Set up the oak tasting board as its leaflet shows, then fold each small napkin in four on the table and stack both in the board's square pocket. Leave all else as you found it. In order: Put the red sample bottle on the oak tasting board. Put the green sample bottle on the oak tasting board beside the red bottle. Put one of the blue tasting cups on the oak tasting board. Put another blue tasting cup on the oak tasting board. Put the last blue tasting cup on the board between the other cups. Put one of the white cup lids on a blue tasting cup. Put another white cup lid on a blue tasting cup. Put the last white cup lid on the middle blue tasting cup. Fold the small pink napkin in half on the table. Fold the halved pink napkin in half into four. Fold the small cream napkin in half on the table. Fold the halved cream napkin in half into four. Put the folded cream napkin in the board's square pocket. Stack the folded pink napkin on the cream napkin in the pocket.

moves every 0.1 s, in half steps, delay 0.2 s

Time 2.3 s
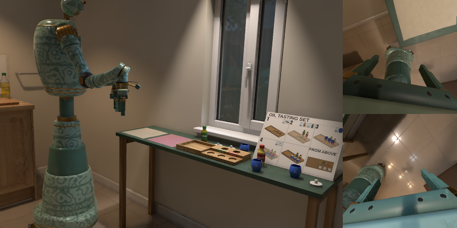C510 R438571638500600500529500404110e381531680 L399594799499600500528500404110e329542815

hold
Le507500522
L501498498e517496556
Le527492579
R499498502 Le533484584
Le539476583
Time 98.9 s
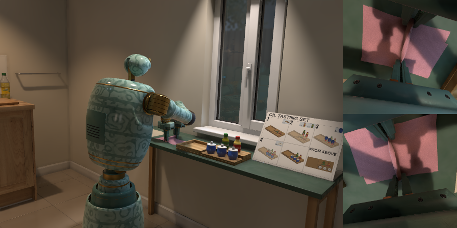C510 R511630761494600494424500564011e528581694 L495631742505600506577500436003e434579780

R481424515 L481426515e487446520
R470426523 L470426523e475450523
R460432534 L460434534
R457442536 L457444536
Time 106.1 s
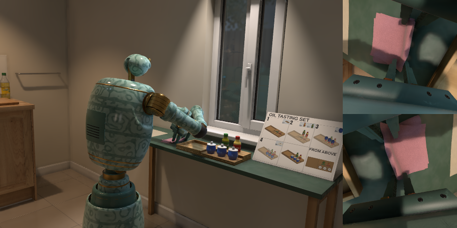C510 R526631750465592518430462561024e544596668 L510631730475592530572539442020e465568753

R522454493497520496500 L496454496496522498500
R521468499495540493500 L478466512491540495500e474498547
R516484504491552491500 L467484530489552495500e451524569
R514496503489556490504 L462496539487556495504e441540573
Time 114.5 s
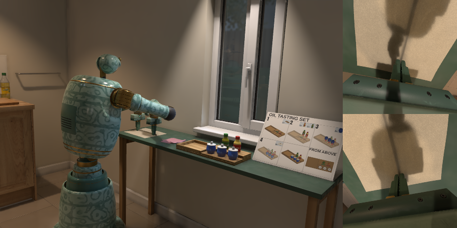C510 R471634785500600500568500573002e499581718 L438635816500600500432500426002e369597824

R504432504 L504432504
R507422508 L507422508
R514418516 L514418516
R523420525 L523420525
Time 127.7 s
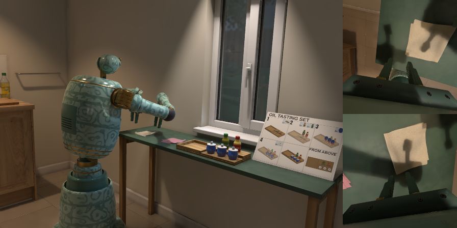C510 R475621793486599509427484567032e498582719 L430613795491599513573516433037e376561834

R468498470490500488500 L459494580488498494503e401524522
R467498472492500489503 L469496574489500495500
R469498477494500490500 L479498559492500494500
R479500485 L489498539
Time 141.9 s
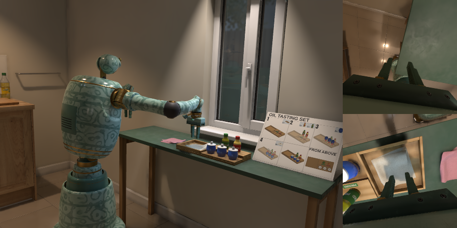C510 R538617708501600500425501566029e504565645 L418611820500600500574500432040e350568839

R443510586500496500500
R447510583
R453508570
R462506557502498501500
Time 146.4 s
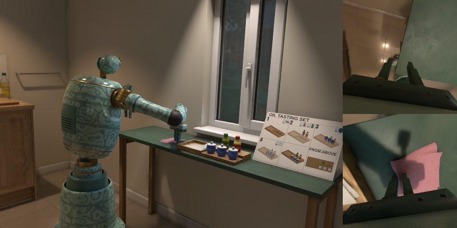C510 R513633736494600505425492566014e508579661 L418610820500600500574500432040e350568839

R504490496
R510482489500500500509
R514470485
R513460488500500500509
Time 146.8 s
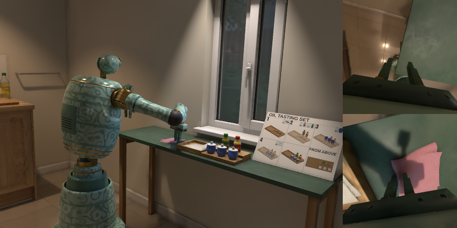C510 R514631736494600505425492566026e508577660 L418610820500600500574500432040e350568839

R505454494
R500458500
R497472501
R497484501
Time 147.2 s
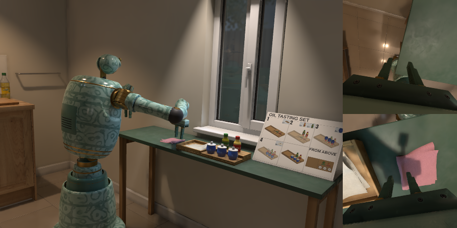C510 R516623734494600505425492566035e508573659 L418610820500600500574500432040e350568839

hold
R500496500500500500503
hold
hold
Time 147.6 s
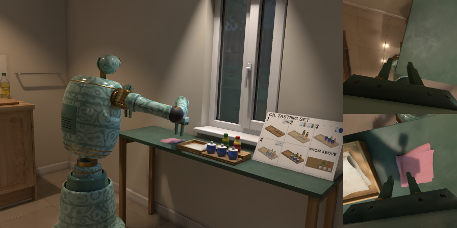C510 R516621734494600505425492566035e509573660 L418610820500600500574500432040e350568839

R498500499
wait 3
R498506499
R494514499500502500500
R487528500500506500500
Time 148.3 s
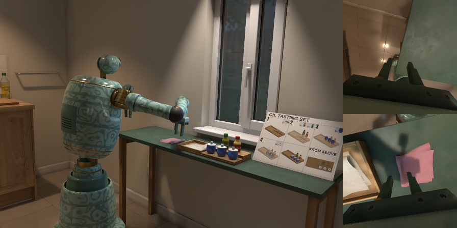C510 R516621734494600505425492566038e509573659 L418610820500600500574500432040e350568839

R483538503500510500500e496508498
R484546501500508500500
R488546501500504500500
R493536501500502500500
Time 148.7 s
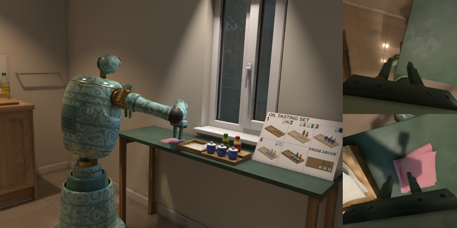C510 R513629735494600505429492570038e508575659 L418610820500600500574500432040e350568839

R497522501
R501508498
R501504498
hold
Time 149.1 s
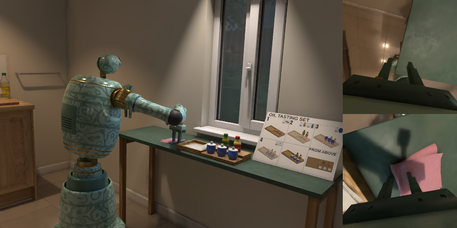C510 R512634735494600505429492570038e507577659 L418610820500600500574500432040e350568839

hold
R496502503500500500488
R492500507502502501480
R491500509
R492498507500500500495
R493498505
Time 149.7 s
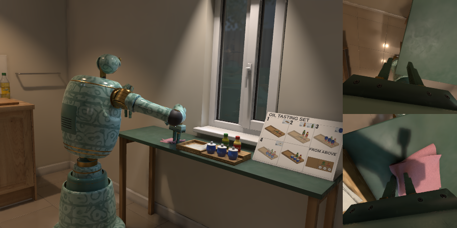C510 R511634736494600506430492571018e507578660 L418611820500600500574500432040e350568839

R495496506500500500493
R495494506500500500493
R493494505500500500495
R495494502
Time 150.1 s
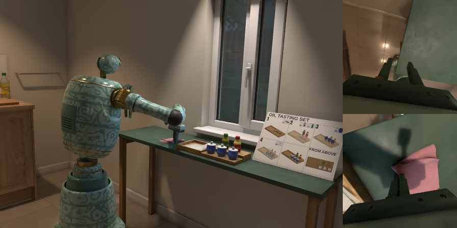C510 R510634737495600506430492571003e508578661 L418610820500600500574500432040e350568839

hold
hold
hold
hold
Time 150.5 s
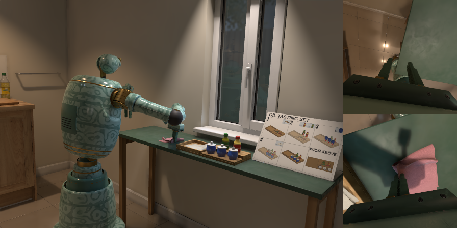C510 R509633738494600506430492571002e508578662 L418610820500600500574500432040e350568839

R500490500500500500504
R499478502498500499500
R496458503496500496500
R494442504494500495500
R499428497494500495500
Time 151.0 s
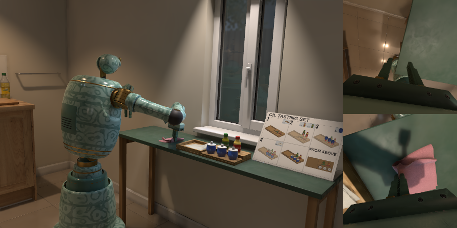C510 R509630738495600505430493571003e509576663 L418610820500600500574500432040e350568839

R506424488494498495500
R517424471
R526428457498496499500
R532432449497496501500
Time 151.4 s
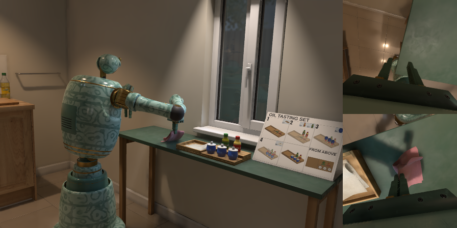C510 R510617737499600501429498571003e510570664 L418610820500600500574500432040e350568839

R535436448
R532442451500498500500
R525450459500496500500
R520464470
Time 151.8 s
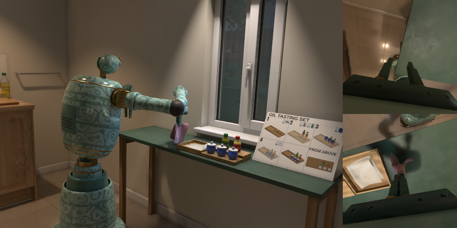C510 R517601726499600500428499569003e509561654 L418610820500600500574500432040e350568839

R514478482
R506490492
hold
hold
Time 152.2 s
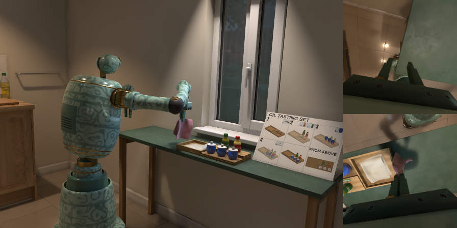C510 R521594721500600500427500568003e508559652 L418611820500600500574500432040e350568839

hold
hold
hold
hold
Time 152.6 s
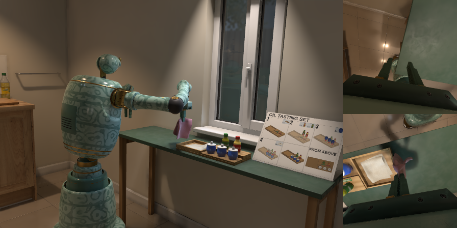C510 R521594721500600500427500568003e508559652 L418610820500600500574500432040e350568839

hold
hold
hold
hold
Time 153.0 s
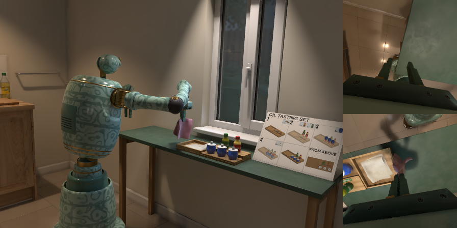C510 R521594721500600500427500568003e508559652 L418610820500600500574500432040e350568839

hold
hold
hold
hold
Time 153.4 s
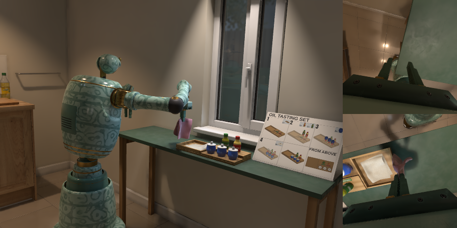C510 R521594721500600500427500568003e508559652 L418610820500600500574500432040e350568839

hold
hold
hold
R498506499
R498514499
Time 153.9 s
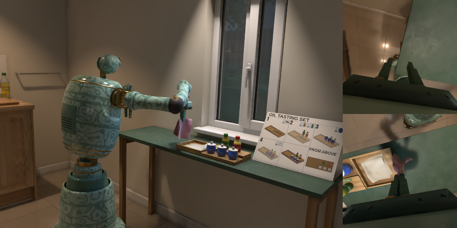C510 R521594721500600500427500568003e508559652 L418610820500600500574500432040e350568839

R501526498
R508534493
R522534478
R540528462501500498500
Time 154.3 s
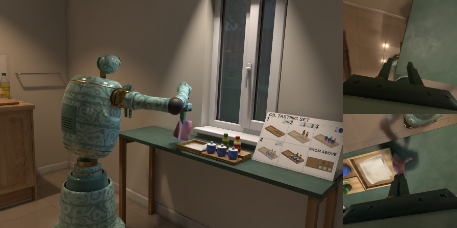C510 R522599720499600500427500568003e507561651 L418610820500600500574500432040e350568839

R550520449
R555516445
R553522448
R549530451
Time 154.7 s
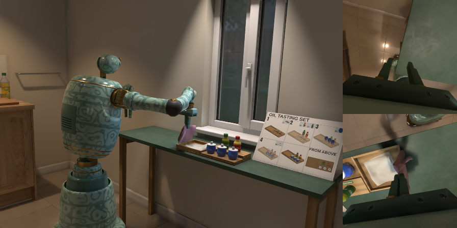C510 R532605711500600500427500568003e504561644 L418610820500600500574500432040e350568839

R544536457
R540540462
R533544465
R531546469
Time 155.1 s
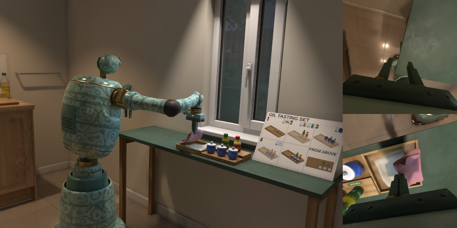C510 R542612702499600500427500568003e502561641 L418610820500600500574500432040e350568839

R529548470
R527546473
R523542476
R520536479
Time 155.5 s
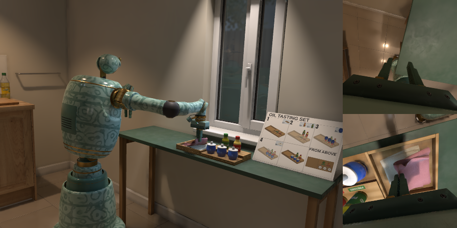C510 R548623696500600500427500568003e502563640 L418610820500600500574500432040e350568839

R514526485
R508514493500500500512
R502506496
hold
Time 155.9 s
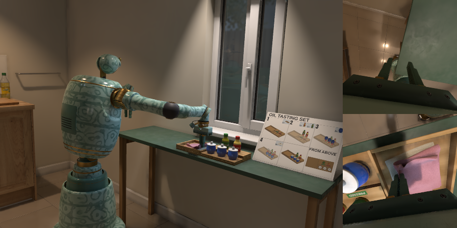C510 R552629693500600500427500568003e502564640 L418610820500600500574500432040e350568839

hold
R501496498
R504490497
R504482496501500498507
R502466496
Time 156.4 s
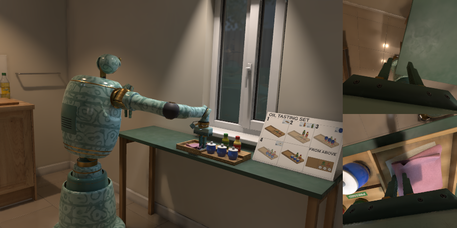C510 R552629692500600500427500568015e502564640 L418610820500600500574500432040e350568839

R493450501500500500512
R469444522
R444446543500500500505
R431448557
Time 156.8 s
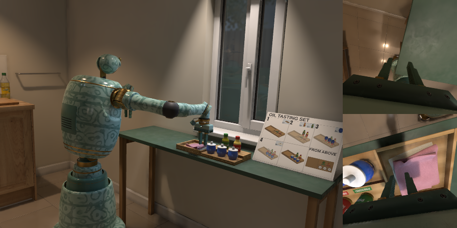C510 R552622692500600500427500568027e501563639 L418610820500600500574500432040e350568839

R425448559499500502505
R427450559
R431452557499500502503
R440458548
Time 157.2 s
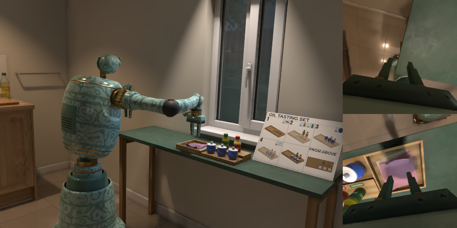C510 R537610704501600500427500568037e502561640 L418610820500600500574500432040e350568839

R449466539
R464476527
R481486515e506492510
R490494506
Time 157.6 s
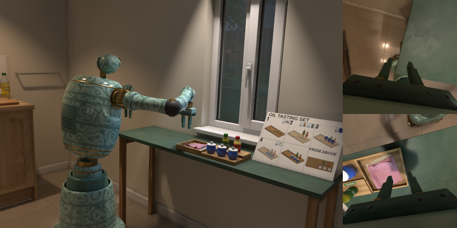C510 R525602713501600500427500568040e505561645 L418610820500600500574500432040e350568839

R496496504
R497498501
hold
hold
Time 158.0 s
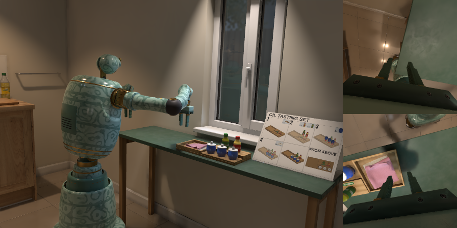C510 R523600714500600500427500568040e505560646 L418610820500600500574500432040e350568839

hold
hold
hold
hold
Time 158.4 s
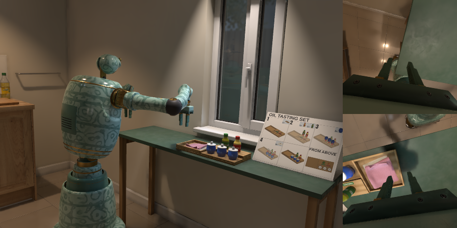C510 R523600714500600500427500568040e505560646 L418610820500600500574500432040e350568839

hold
hold
hold
hold
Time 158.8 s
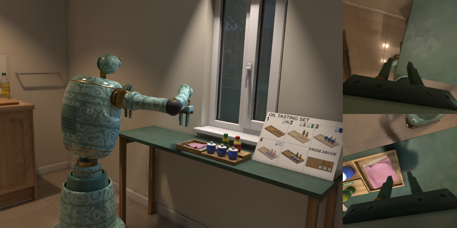C510 R523600714500600500427500568040e505560646 L418610820500600500574500432040e350568839

done
